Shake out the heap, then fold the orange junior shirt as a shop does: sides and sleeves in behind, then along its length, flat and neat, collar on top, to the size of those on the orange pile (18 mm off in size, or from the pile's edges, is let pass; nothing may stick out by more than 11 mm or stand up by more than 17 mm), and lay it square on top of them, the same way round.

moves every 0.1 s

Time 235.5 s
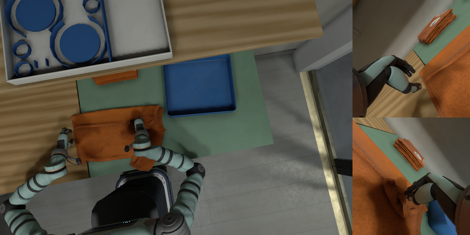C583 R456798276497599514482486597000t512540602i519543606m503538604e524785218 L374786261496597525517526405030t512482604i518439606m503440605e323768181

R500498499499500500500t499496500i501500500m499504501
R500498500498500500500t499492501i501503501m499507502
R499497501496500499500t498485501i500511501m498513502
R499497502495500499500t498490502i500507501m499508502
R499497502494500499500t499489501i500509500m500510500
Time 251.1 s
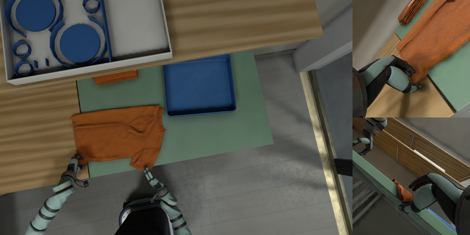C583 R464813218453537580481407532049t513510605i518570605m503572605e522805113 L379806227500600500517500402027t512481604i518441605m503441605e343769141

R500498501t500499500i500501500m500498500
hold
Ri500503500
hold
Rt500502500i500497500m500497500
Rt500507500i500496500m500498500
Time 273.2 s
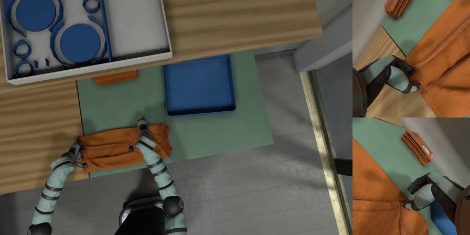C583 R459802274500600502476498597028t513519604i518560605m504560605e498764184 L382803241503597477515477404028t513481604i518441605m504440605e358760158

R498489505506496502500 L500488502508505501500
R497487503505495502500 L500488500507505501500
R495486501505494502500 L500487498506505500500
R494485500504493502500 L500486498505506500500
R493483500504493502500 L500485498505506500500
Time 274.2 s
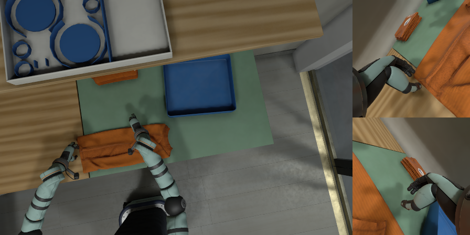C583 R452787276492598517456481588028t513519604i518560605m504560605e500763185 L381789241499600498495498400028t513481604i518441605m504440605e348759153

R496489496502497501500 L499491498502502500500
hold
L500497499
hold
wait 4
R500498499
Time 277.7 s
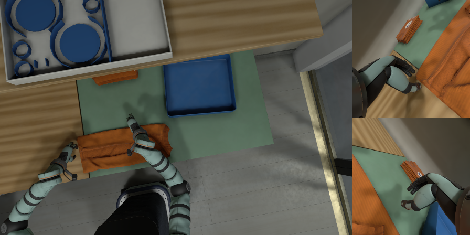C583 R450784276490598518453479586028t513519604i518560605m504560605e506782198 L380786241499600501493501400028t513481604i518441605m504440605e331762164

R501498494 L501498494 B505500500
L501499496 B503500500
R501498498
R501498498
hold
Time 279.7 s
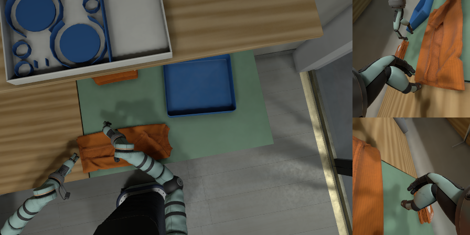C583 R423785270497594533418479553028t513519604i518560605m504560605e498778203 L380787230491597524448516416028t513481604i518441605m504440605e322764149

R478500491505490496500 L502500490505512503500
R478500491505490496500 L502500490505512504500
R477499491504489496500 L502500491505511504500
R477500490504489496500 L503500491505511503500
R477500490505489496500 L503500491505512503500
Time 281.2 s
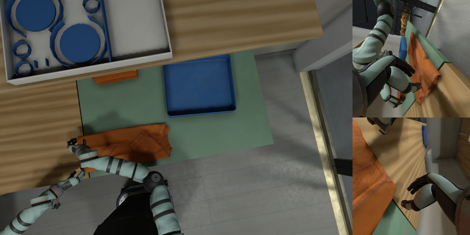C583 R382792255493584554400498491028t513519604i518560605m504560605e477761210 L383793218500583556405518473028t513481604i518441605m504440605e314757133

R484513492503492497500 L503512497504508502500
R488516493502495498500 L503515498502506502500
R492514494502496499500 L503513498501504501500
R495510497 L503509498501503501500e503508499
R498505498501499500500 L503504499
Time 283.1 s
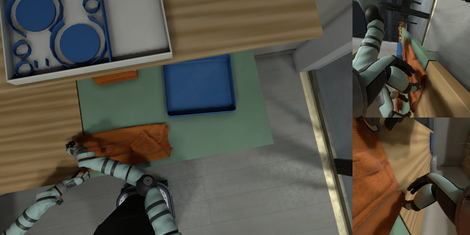C583 R376804253491582556402502482028t513519604i518560605m504560605e469762206 L384804218503581559403516483028t513481604i518441605m504440605e316762132

R501506499 L501506500
hold
hold
L501499499
hold
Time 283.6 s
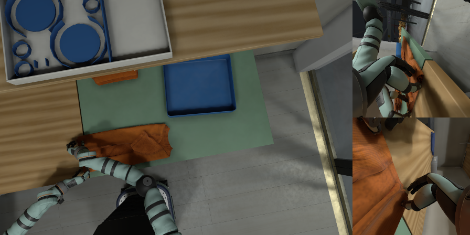C583 R375806253491582556402502482028t513519604i518560605m504560605e469763206 L384806218503581559403517483028t513481604i518441605m504440605e316763132

hold
R501499500
L501499500
R501499499
R501499499 L501499500
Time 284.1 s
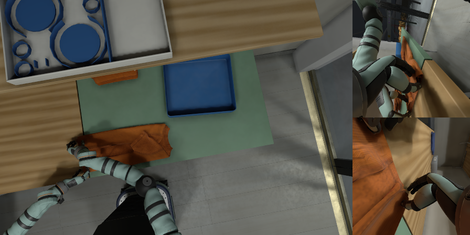C583 R375806253491582556402502482028t513519604i518560605m504560605e469763205 L384806218503581558403517483028t513481604i518441605m504440605e317763133

hold
R501499500 L501499500
hold
hold
L502499499
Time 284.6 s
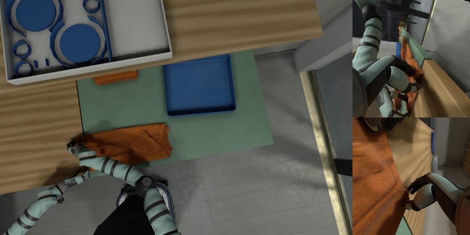C583 R375807253491582556402502482028t513519604i518560605m504560605e468763205 L383807219503581559403517483028t513481604i518441605m504440605e317763133

R501499499 L502499500
L501499500
hold
hold
R502498499
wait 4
R501499500 L501499499
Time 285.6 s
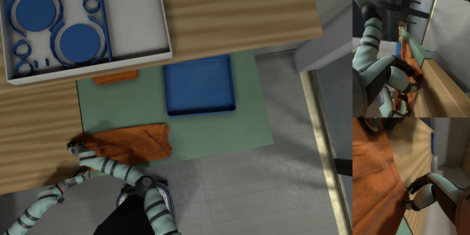C583 R375807253491582556402502482028t513519604i518560605m504560605e468763205 L383807219503581558403517483028t513481604i518441605m504440605e317763133

L502500500
R501499499 L502500501
R501499499 L501500500
L501500500
R501499499
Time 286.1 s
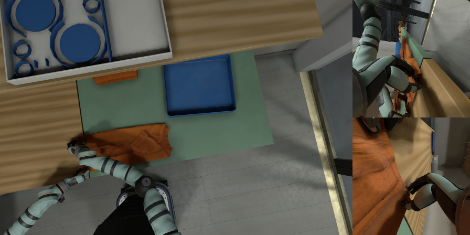C583 R375807254491582556402502482028t513519604i518560605m504560605e468763205 L384808219503581559403517483028t513481604i518441605m504440605e317764133

R501499500
L501499500
L501500500
R502499499 L501500500
L501500500
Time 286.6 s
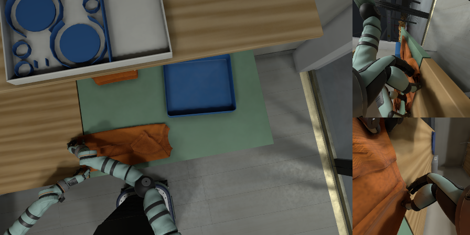C583 R375808254491582556402502482028t513519604i518560605m504560605e468763205 L384808220503581559403517483028t512481604i518441605m504440605e317764134

R501499500
L501500500
hold
Lt501501501
Lt502501501i500500501
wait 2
R501499500
R501500500t499500501 L501501501
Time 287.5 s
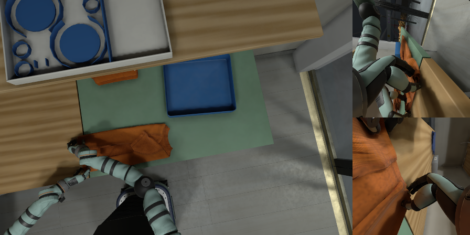C583 R375808254491582556402502482028t513519604i518560605m504560605e467763205 L384808220503581559403516483027t512480605i518441606m504440605e317764134

Lt503502500i500499500
hold
R501500500
Li500500499
Ri500501501
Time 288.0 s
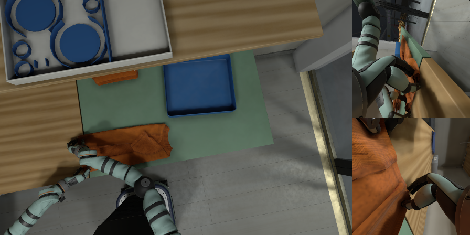C583 R375808254491582556402501482028t512519605i517559605m504560605e467763205 L384808220503581559403516483027t512481604i518441605m504440605e317764134

R502500501t501500499
L501501500t504502501
R501501501
Ri501501500
hold
Lt505502500
Rt501502500i501500500m500499500 Lt503500500m500501500
R502501500t501504500i500498500 Lt502497500
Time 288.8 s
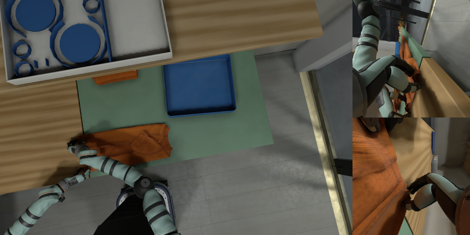C583 R375808255491582556402501482028t512519604i518559605m504560605e467762205 L384808220503581559403516483027t512480604i518440605m504441605e318764134

Rt501510498i500494499m500497499 Lt502491498i500504499m500502499
R502500500t502519495i500488497m500493498 Lt503482495i500510498m500505498
Rt502523492i500484495m500491497 Lt504473490i499517495m500509497
R502500500t502516495i500488497 Lt503481493i500513496m500507498
Rt500505499i500496499m500497500 Lt501491497i500508498
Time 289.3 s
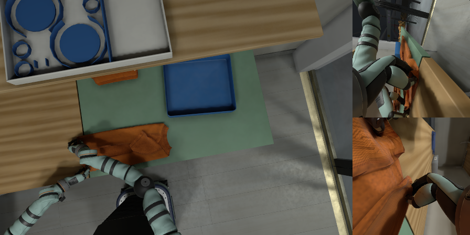C583 R375809255491582556402501482003t513535600i518549603m504552603e467763205 L384809220503581558403517483001t514462599i517449603m504447603e318764134

Rt500499501i500499500m500500501 L501500499t500500501i500504500m500501501
Rt500498501i500499500 Lt500503502i500502500m500500501
R502500500t500497502i500500501m500501501 L501500500t500504502i500500501m500500501
Rt500496502i500501501 Lt499504502m500500501
Rt500496502 Lt499504502i501499501
Ri500501501m500500501 L500501500t499504502i501498501m500500501
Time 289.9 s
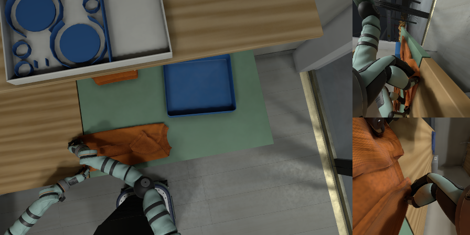C583 R375808255491582556402501482007t512531603i518548604m504552604e467762205 L384809220504581559403517483006t513468603i517450604m504448604e318765134

R501501500t500497501i500502501m500501501 Lt500504501m500499500
Rt500495501i500505502m500502501 Lt500506501i500496501m500497500
Rt500494501i500507502m500503501 Lt500507501i500496501m500497500
Rt501494501i500508502m500503500 L501501501t500507501i500495501m500497501
Rt501494501i501509502 Lt500507501
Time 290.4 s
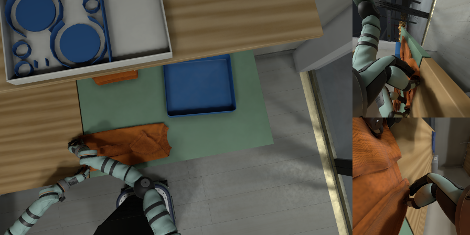C583 R375808255491582556402501482014t512526604i517549604m504555605e467762205 L384809220503581559403517483014t512473604i517447604m503445605e318764134

Rt501495500i501510501 Lt501507501i501495501
R501500500i501510501 L500501500t501507501i501496501
Rt501498500i501509502m500499500 Lt501504501i501498501m500501500
R501501500i501507502 Lt501497500i500501500m500502499
Rt501500500 Lt502490498i500505499m500504499
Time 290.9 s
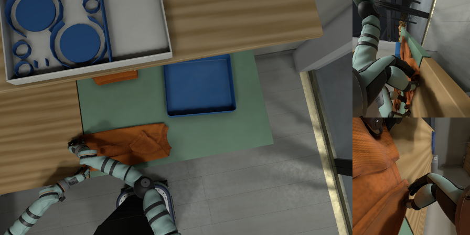C583 R375808255491582556402501482020t512522604i518554605m504554605e467762205 L384808220503581559403517483016t512474604i517446605m503446605e318764134

Lt503484495i500509497m500506498
R501501500t501502500i501504501m500498500 Lt503484494i500511496m500506498
Rt501503500i500501501m500499500 L500501500t502487495i500511497m500505498
Rt501513497i500494499m500496499 L500501500t501493498i500507498m500503499
Rt502523492i499486496m500493497 Lt501495498
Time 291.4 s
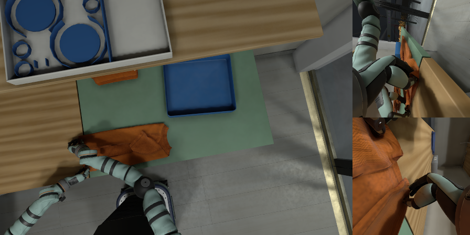C583 R375808255491582556402501482010t513529603i517552605m504552605e467762205 L384809220504581559403517483000t514463601i517450604m503451604e318765134

Rt503526489i499483493m500491496 L500502500t500497499i500505499m500502500
R502500500t502513495i500490496m500494498 Lt500500501i500504499m500501500
Rt501505498i501495498m500498500
R501500500 Lt500499500
Rt501504499i500495499 Lt500499500i500503500m500501500
R501501500t500502500i500497500m500499500 Lt500501500i500502500m500500501
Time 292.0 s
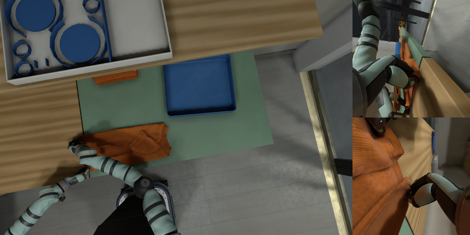C583 R375808255491582556402501482000t513535602i517548604m503548604e467762205 L384809220504581559403517483002t513465602i517450604m503451604e318765134

Rt500501500 Lt500503501i500501501
Rt500500501i500499500 Lt500503501
Rt500501500i500498500m500499500 Lt500501501
R501502501t500502499 Lt500496499i501504499m500502499
Rt501504499i500497499m500498500 Lt500494498
R502502501t501510497i500493498m500496499 L500501501t501489496i500508497m500504498
Rt502514494i500491496m500495498 Lt501488495i500510496m500504498
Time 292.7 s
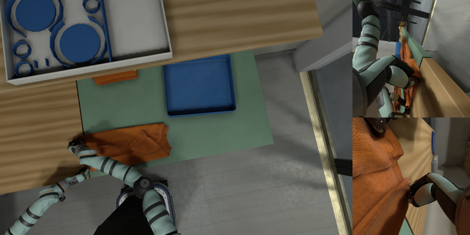C583 R375808255491582556402501482000t513534603i517547604m503546604e466762204 L384808220504581559403517483001t513465603i517451605m503452604e318765134

R502501501t503522489i499485493m501493496 L499502500t503480490i499515493m501507497
Rt503524487i499483492m501492496 Lt504476486i499519491m501509496
Rt504528484i500480490m501491496 L500502500t504474484i500520490m501509496
Rm500491496 Lt504473484i500521490
R501501499t506528483i500479489 Lm500509496
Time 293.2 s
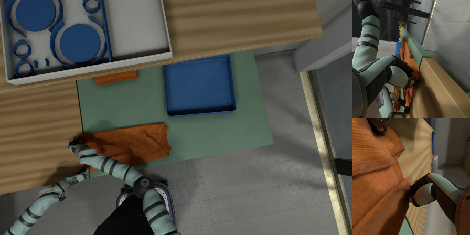C583 R375809255491582556402501482000t512536602i516547604m504544604e466762205 L384809221504581559403517483000t513463602i517452604m504454604e318765134

R501502499t506529483m500491495 L500502500t504473483m500510495
Ri500479489m501490495 Li499522489
R502502500i499479489
Lt504473483
Rt507528483i499478489
R502503500m503490495
Rt507528483 L500502499
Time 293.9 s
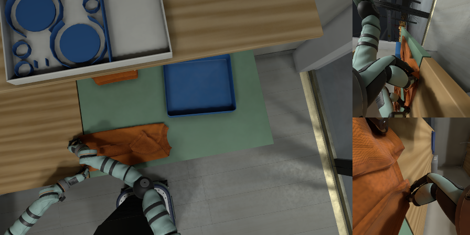C583 R375808255491582556402501482000t510537602i517544604m501543604e466762204 L384808220504581559403517483000t514463602i518451604m503456603e318765134

Rt507529483
Rt507529482
Ri499479488m503489494
hold
R503501500 L500500500
R503498500500500499500t507529482 L501497500
R503494500 L501493499t504473483
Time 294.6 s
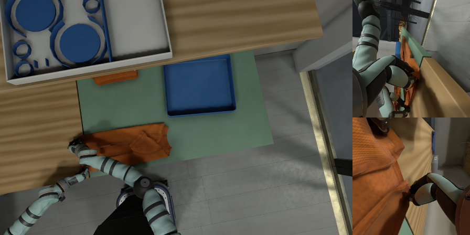C583 R375808255491582556402502482000t511537602i518544604m504544605e467762205 L384808221504581559403517483000t514462602i518451604m503456603e318764135

R503489500 L501490498m501508496
R502487499t506524487i499483491m500490495 L502487498t503478488i498519492m501506498
R502487498t504518492i499487494m500492496 L503487498501500501500t501485493i498514495m501503499
R502489498t504512495i499491496m499494497 L503489498t501490496i498511496m500501500
R502492499500500499500 L502492499t501489496
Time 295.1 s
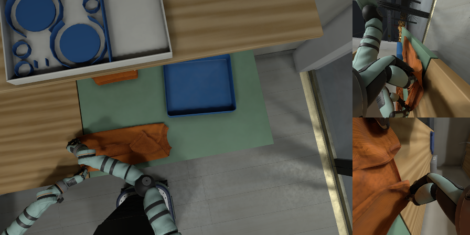C583 R376803255491582556402502482000t511537603i518544605m504544605e468761206 L384803220503581559403516483000t513463602i517451605m504458603e316762135

R502495499m500494497
Li500512496
hold
L501498499t501488495
Lm500502499
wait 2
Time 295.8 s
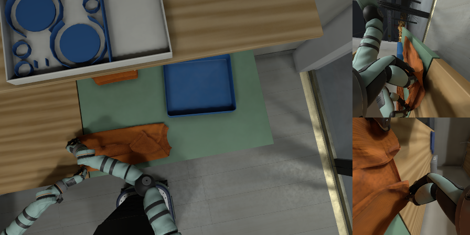C583 R376802255492582556402503482000t510537603i517544605m504544605e468760207 L384802220503581559403516483000t514463603i519452605m503457603e316761135

R502495499 L502495499
R503490499 L503490499
R505485499501500501500 L505485499
R506480499 L506481500
R509476500 L508477500500500499500
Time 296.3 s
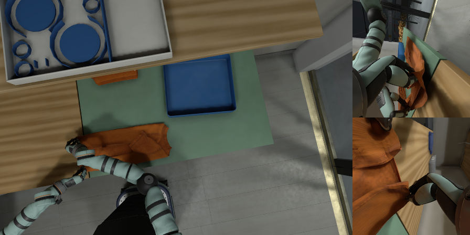C583 R377796255492582557402502482000t510537603i517544605m504544605e471759209 L386796220503581559403516483000t514463603i519452605m503458603e315759136

R510474500 L510474500
R511474501500500501500 L511473500
R512474501 L511474501499500501500
R513474501500500501500 L513474501499500502500
R514473501500500502500 L514473501500500502500
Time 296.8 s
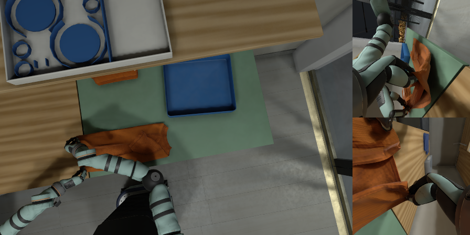C583 R383782256491582557402501482000t510537603i517544604m504544605e478756213 L391782221502581558403515482000t514463603i519452605m503458603e315754143

R515473502500500502500 L515473502500500503500
R517474502499500502500 L517474502499500503500
R518477502499500503500 L518477503499500503500e509496526
R519481502t504514494i500489496 L520481503500500503500
R521484503500500502500t504512495i500490496 L521484503500500503500
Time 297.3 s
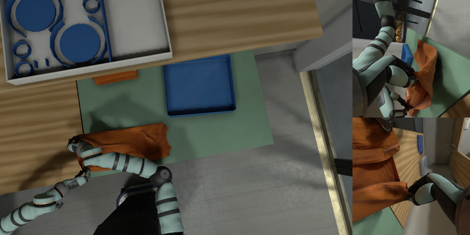C583 R392770258487582556402497482000t511537603i518544605m504544605e487753216 L400770223497582558402509482000t514463603i519452605m503458603e319750156

R523486503500500503500 L522486503500500503500
R525488503499500503500i498491496 L525487503499500504500
R527489504499500502500 L527488504499500504500
R528490505499500502500 L529489505499500503500
R528492505499500503500 L529491504500500503500
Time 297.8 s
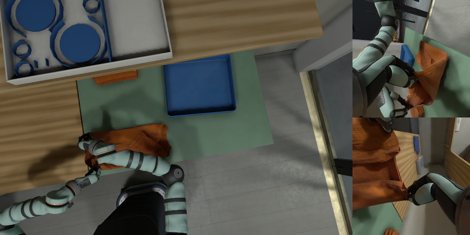C583 R405764260483581556402491482000t511537603i519544605m504544605e500753218 L413764225492582556402503482000t514463603i519452605m503458603e329746173

R529493504500500503500 L529492504500500504500
R529494504500500502500 L529493504499501504500
R528496504499500503500 L528496504499501504500
R527499504499500503500 L527499504500500504500
R526501504500500503500 L527501503500500504500
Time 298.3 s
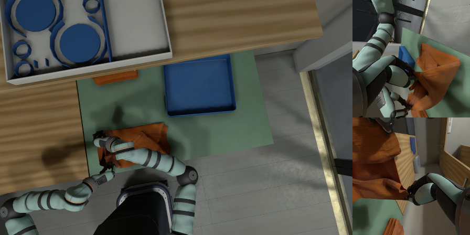C583 R421762263478581555403486482000t511537603i519544605m504544605e514755216 L429762228485582555402494482000t514463603i519452605m503458603e344742187

R526504504500500503500 L526504503499500504500
R526508504499500503500 L526507504499500504500
R526510504499500503500 L526509504500500504500e529505513
R526511504499500503500 L526510503500500504500t501484493i498514494m501503499e529506511
R525511504499500503500 L525511503499500504500e528504509
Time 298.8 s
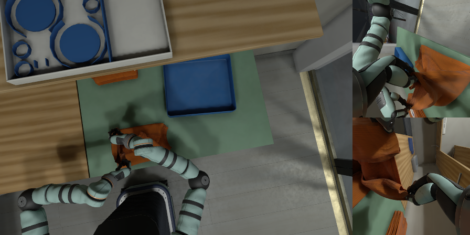C583 R435767265473580554404479483000t511537603i519544605m504544605e526760210 L444767231478581554403486482000t514463603i518452605m503458603e360741196

R523512503500500503500 L524512503499500504500
R522513502500500503500 L523512503500500504500t502480490i499517492m500505497
R522514503499500502500 L521513503500501504500t503477488i499519491m500506497
R521515503499500502500 L520515502499501503500t504474485i499521489m500507496
R519516503500501502500 L520516502500500503500t504471483i499524488m501508496
